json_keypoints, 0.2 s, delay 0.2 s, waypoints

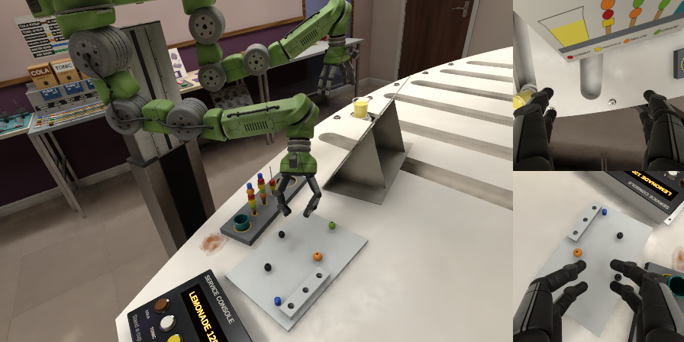R 574 -112 105, 19 -51 -84, -93 -37 2, 34, tips 18 -25 146, 18 25 146, -18 25 147, -18 -25 147. L 447 442 242, 0 0 -100, -28 -96 0, 126, tips 18 74 147, 18 -74 147, -18 -74 147, -18 74 147. Base. Camera 881 -604 595, -55 65 -52, 80 58 -14
{"right": {"points": [551.2, -50.5, 205.3, 599.0, -102.1, 104.4, 548.9, -122.0, 105.2], "thumb": [18.4, -25.0, 146.4], "index": [18.4, 25.0, 146.4], "middle": [-18.4, 25.1, 146.5], "ring": [-18.4, -25.2, 146.6]}, "left": {"points": [446.7, 442.3, 361.5, 426.6, 372.2, 241.4, 467.4, 512.5, 241.6], "thumb": [18.4, 74.0, 146.6], "index": [18.4, -74.1, 146.5], "middle": [-18.4, -74.1, 146.5], "ring": [-18.4, 74.1, 146.5]}, "base": [0.0, 0.0, 0.000]}

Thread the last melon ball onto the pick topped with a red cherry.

{"right": {"points": [615.8, -102.3, 174.6, 668.7, -149.1, 74.0, 621.1, -172.8, 74.1], "thumb": [18.4, -25.0, 146.3], "middle": [-18.4, 24.3, 145.9], "ring": [-18.4, -24.4, 145.9]}, "left": {"points": [446.8, 442.0, 361.5, 427.6, 371.8, 241.4, 466.9, 512.5, 241.7]}, "base": [0.1, 0.2, 0.000]}
